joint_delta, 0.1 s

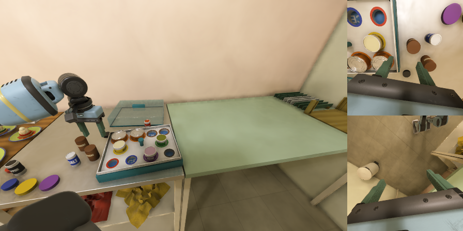R joints 38 126 25 112 136 -101 33, 340 -369 337, 0 0 -100, 0 100 0, 110. L joints 115 92 -74 108 93 -99 45, 394 528 111, 0 0 -100, -47 88 0, 62. Torso joints 348. Base. Head 30 32. Camera 212 44 451, 74 42 -53, 49 -87 0

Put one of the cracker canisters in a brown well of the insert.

L486528501466491508348500 B500500500
